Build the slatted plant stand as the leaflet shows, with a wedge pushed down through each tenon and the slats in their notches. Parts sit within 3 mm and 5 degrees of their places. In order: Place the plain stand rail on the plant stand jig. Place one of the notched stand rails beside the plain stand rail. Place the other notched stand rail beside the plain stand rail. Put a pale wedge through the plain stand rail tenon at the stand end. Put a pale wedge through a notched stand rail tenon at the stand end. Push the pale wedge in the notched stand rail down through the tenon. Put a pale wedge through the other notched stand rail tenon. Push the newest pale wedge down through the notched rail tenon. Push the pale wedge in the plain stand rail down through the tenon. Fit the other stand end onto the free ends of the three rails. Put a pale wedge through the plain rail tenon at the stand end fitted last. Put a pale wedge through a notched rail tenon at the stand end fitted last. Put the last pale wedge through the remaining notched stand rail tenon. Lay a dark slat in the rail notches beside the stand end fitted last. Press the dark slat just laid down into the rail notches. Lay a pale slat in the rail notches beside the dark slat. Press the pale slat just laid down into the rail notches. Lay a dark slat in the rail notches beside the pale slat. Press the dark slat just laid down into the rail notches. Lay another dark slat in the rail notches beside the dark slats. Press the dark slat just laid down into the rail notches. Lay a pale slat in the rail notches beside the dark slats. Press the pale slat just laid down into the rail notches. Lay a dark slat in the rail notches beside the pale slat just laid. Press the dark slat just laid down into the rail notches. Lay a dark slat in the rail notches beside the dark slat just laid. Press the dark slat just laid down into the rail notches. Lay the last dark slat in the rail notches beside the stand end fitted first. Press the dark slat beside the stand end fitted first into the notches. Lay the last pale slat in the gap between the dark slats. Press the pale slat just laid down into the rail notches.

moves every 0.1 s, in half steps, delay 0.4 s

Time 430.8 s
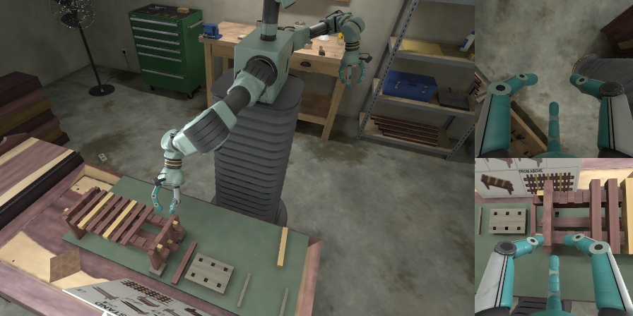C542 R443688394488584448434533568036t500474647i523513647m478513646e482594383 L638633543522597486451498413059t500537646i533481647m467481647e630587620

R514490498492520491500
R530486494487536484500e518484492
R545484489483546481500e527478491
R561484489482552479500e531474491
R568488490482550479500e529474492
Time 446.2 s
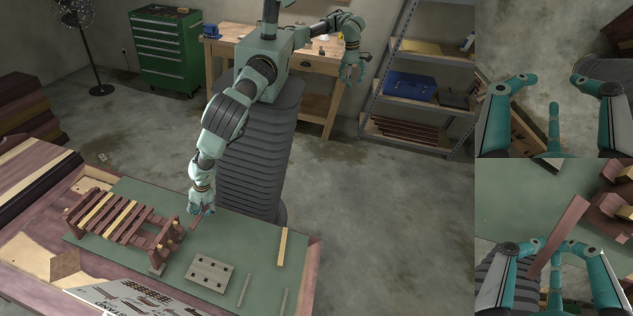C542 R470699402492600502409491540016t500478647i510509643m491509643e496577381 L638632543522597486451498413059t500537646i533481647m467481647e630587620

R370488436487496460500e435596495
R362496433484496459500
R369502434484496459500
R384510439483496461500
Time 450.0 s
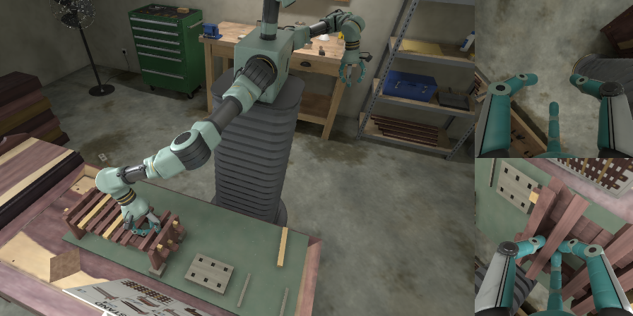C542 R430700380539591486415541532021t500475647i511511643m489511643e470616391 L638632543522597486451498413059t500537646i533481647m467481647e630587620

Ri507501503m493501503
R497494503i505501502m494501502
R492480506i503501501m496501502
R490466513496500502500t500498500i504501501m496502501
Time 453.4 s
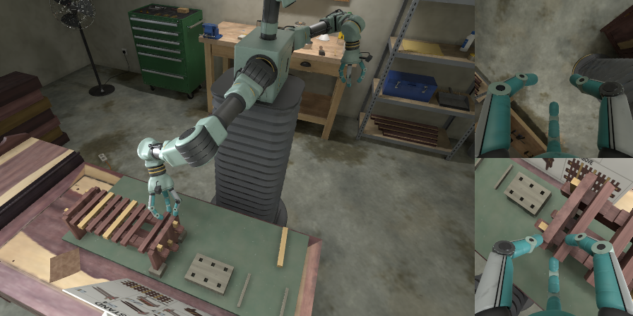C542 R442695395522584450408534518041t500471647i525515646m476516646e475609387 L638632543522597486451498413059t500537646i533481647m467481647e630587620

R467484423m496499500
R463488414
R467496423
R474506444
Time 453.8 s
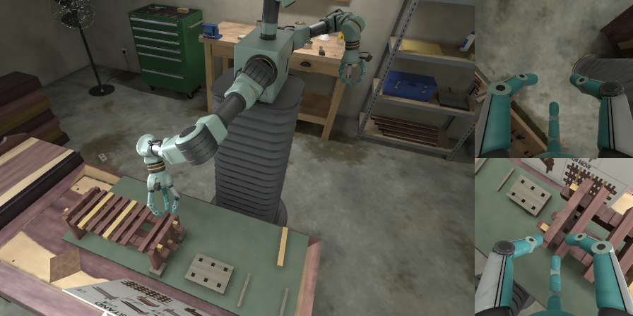C542 R440692392522584450408534518040t500471647i525515646m477515647e476607386 L638632543522597486451498413059t500537646i533481647m467481647e630587620

R486514471
R493518490
R497518499
R499516503
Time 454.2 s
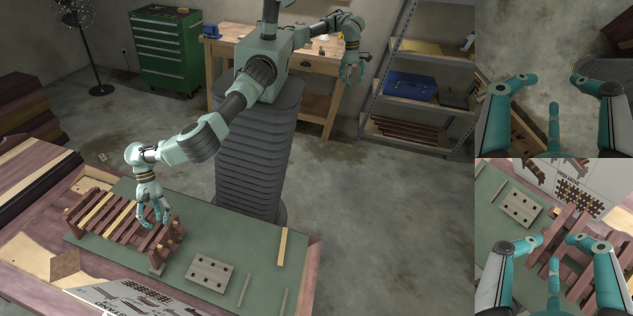C542 R435691379522584450408535518042t500471647i525515646m475515646e477605386 L638632543522597486451498413059t500537646i533481647m467481647e630587620

hold
hold
Rm496503503
hold
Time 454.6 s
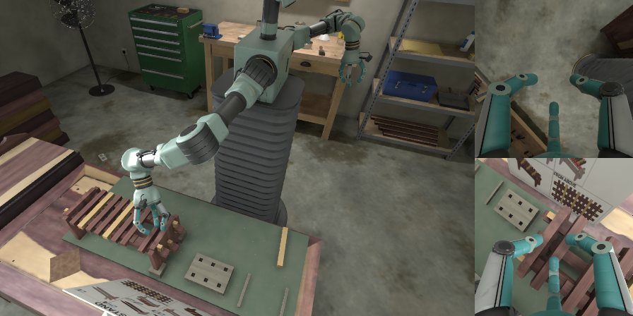C542 R434694377522584450408534518040t500471647i525515646m477513645e476606386 L638632543522597486451498413059t500537646i533481647m467481647e630587620

Rm494504503
Rm494504504
Rm493505504
Rm492505504
Rm491506504
hold
Rm490507504
hold
Rm489508504
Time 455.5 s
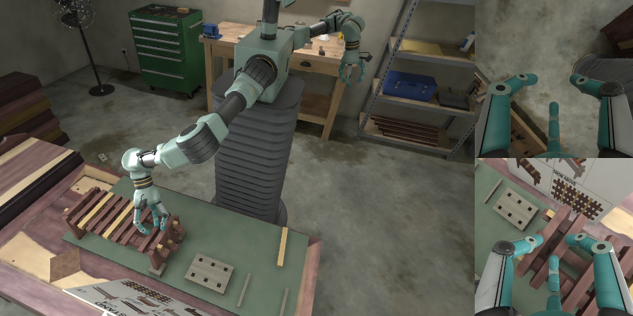C542 R434694378521584450408534518039t500471647i525515646m478512646e476607386 L638633543522597486451498413059t500537646i533481647m467481647e630587620

R501498497t500501500m497502502
R501482497t500505498i495497498m503499499
R499468498502500499500t500508497i491495497m508495497
R493460503512500497500t500510497i488493496m512493495
R488468507525500492500t500507498m510494496
R478486509540500487500t500496502i504502502m496503502
R474508511550500485500i507504504m491506504
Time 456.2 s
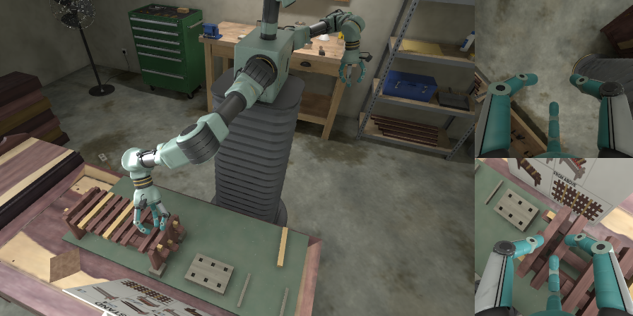C542 R434692377522584450408534518031t500476645i521512645m480511645e477605386 L638632543522597486451498413059t500537646i533481647m467481647e630587620

R470524511555500485500m491505504
R477534508546502487500t500498501
R486536504531502491500
R497534503517502495500
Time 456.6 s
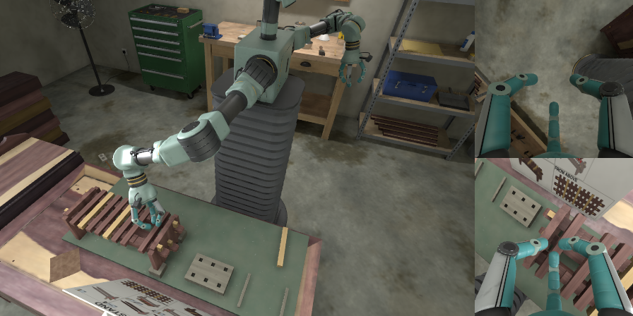C542 R432689378527590467410536524027t500477645i519511645m483510645e477604386 L638632543522597486451498413059t500537646i533481647m467481647e630587620

R502530504506500499500
R503528503
R501524502
R498520501t500505500i496498500m504498500
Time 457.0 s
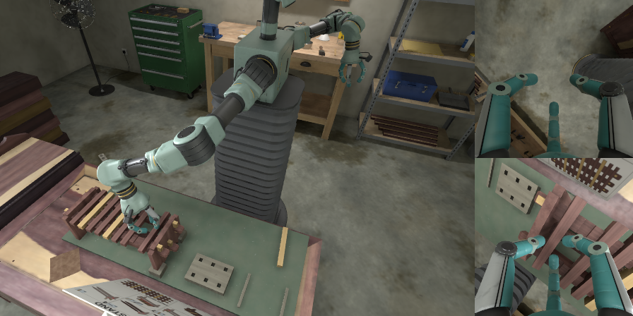C542 R429695380532594487412535533033t500475646i521512647m479512646e473610388 L638632543522597486451498413059t500537646i533481647m467481647e630587620

hold
R498504501t500499500i495497500m504498500
Rt500499499i495497500m504498500
Rm504497500
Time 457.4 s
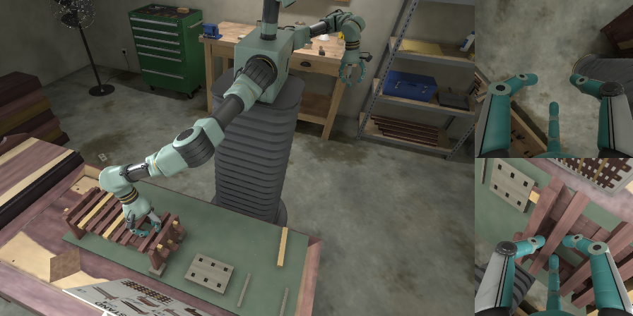C542 R430700380532594488412534533031t500476647i520512647m479512647e472612389 L638632543522597486451498413059t500537646i533481647m467481647e630587620

Rt500505499i497498498m503498498
Rt500509498i493496496m506496496
Rt500513496i490493494m510494494
hold
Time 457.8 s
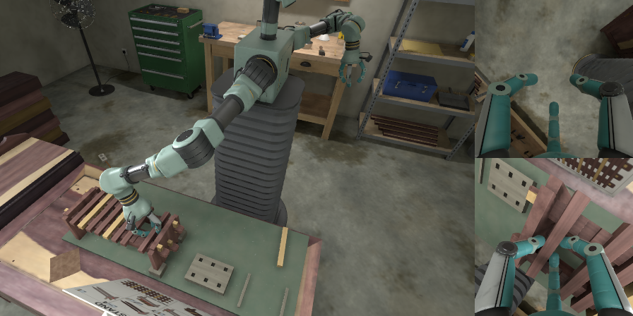C542 R430701380532594488412534533025t500475647i515509647m484509647e472612389 L638632543522597486451498413059t500537646i533481647m467481647e630587620

Ri493493495
R497494503
R497484503
R497476503
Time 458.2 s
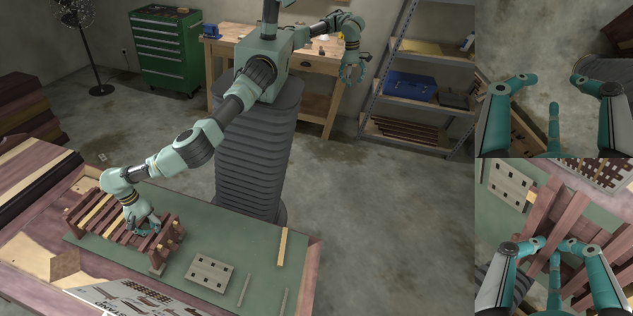C542 R430701379532594488412534533016t500477647i509509644m491509643e472612389 L638632543522597486451498413059t500537646i533481647m467481647e630587620

R499472503
R501476502
R501484502
hold
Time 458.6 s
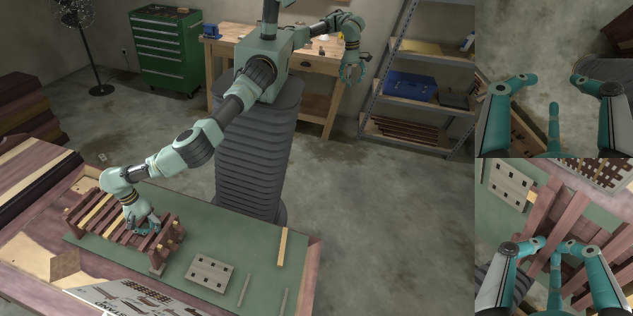C542 R429699380532594488412534533015t500477647i508508643m492509643e472612389 L638632543522597486451498413059t500537646i533481647m467481647e630587620

hold
hold
hold
hold
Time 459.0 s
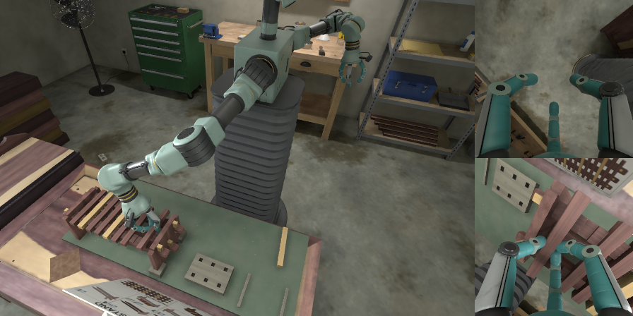C542 R430697380532594488412534533015t500477647i508508643m492509643e473610388 L638632543522597486451498413059t500537646i533481647m467481647e630587620

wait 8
R501498506499500492500
R502502510496500485500
R500508511
R499512509
R497512503498500496500
R499510503
R497508503
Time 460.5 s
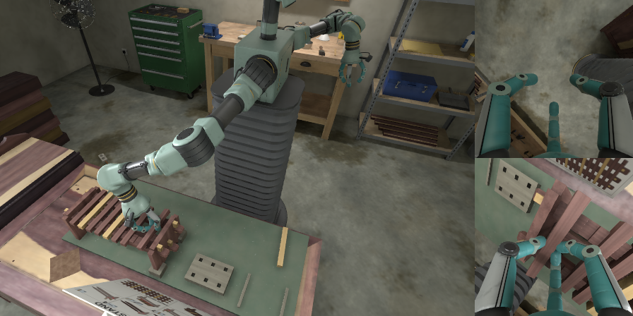C542 R430697380536592487414539533015t500477647i508508643m492509643e471613390 L638632543522597486451498413059t500537646i533481647m467481647e630587620

R495506504i496494497
Rt500508497i501497499m499497499
Rt500501499i509501502m491501502
Rt500497500i514505504m486504504
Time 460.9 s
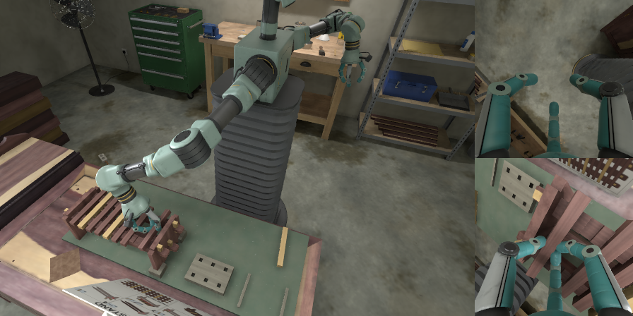C542 R430699381539591486415541532015t500477647i508508643m492509643e470615391 L638632543522597486451498413059t500537646i533481647m467481647e630587620

Rt500496500i515505504m486504504
Ri510504502m490504502
Ri504501500m496502500
Rm496502501
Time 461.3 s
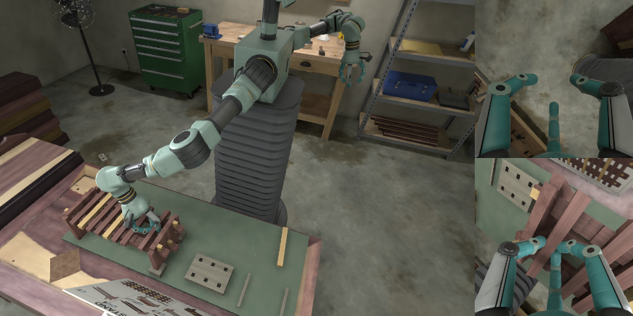C542 R430700381539591486415541532020t500476647i512509644m488510644e469615391 L638632543522597486451498413059t500537646i533481647m467481647e630587620

Rt500501500m496502501
Rm496503501
R498494505m495503501
R494480507
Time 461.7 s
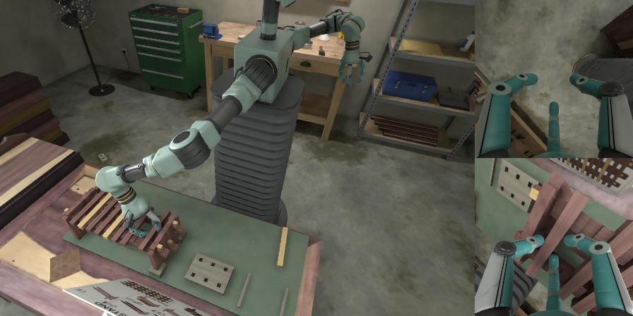C542 R430700381539591486415541532036t500473647i523513647m479512646e469615391 L638632543522597486451498413059t500537646i533481647m467481647e630587620

R490466513496500502500t500498500i502501500m492504502
R506460528483500507500m493504501
R528464549471500513500m499501500
R552472569457502521500m502499499
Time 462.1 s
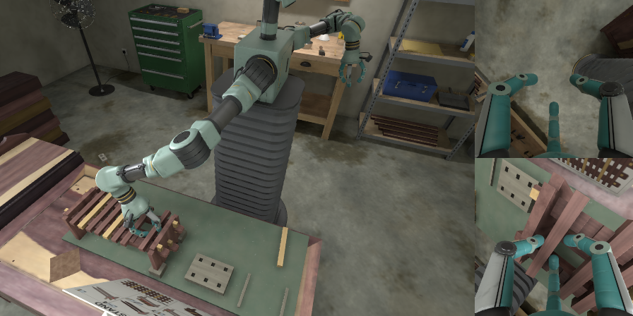C542 R430700381539591486415541532036t500473647i523513646m478513646e469615391 L638632543522597486451498413059t500537646i533481647m467481647e630587620

R567476580451502523500
R566486576453502522500m502499500
R554496564460500519500
R533512540473500514500
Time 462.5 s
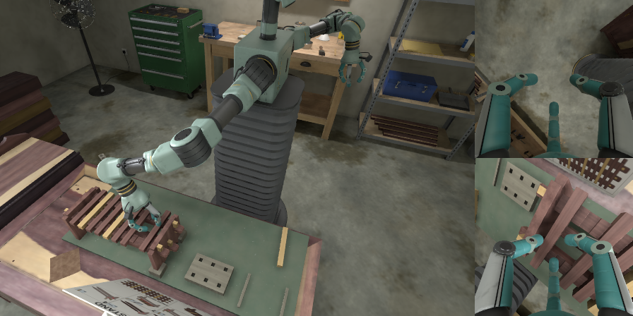C542 R431694385535591477413541528043t500472647i525514647m472516647e473609388 L638632543522597486451498413059t500537646i533481647m467481647e630587620

R514524518
R501524497
R494516487
R491506484
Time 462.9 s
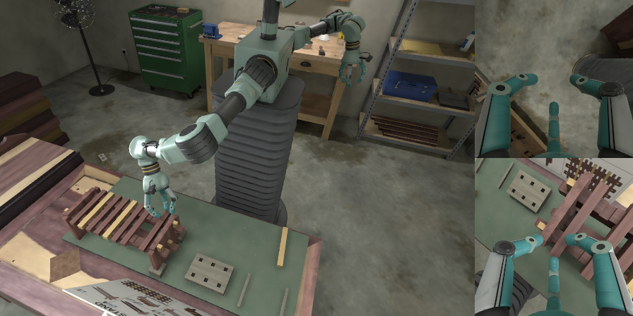C542 R441692396523585453408535519042t500471647i525514647m474515647e475608387 L638633543522597486451498413059t500537646i533481647m467481647e630587620

R491500484
R493498488
hold
hold
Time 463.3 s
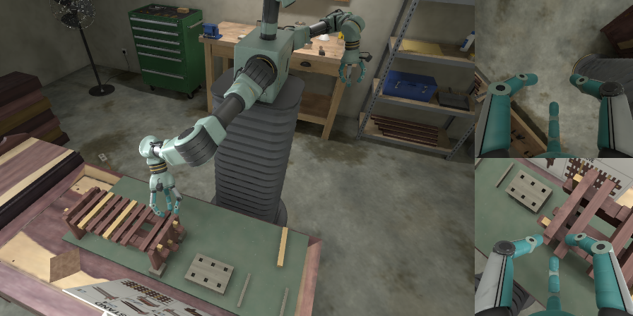C542 R442696396521584450408534518042t500471647i525514647m475515647e474610387 L638632543522597486451498413059t500537646i533481647m467481647e630587620

Rm503500499
hold
Rm504500499
Rm505500499
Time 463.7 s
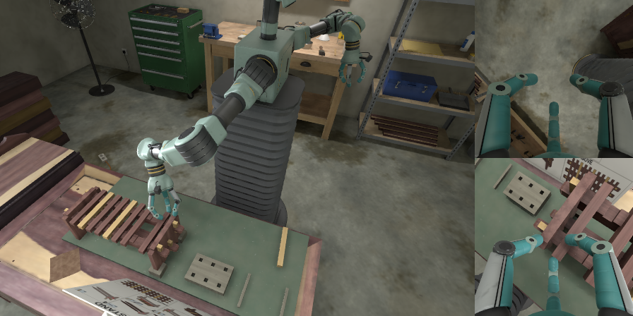C542 R441696394522584450408534518043t500471647i525514647m472514647e474609387 L638632543522597486451498413059t500537646i533481647m467481647e630587620

hold
Rm506501499
hold
Rm507501499
hold
Rm507500499
Rm508500499
hold
Re496490500
Rm508500498
Rm508501498
hold
Rm509501498e496494500
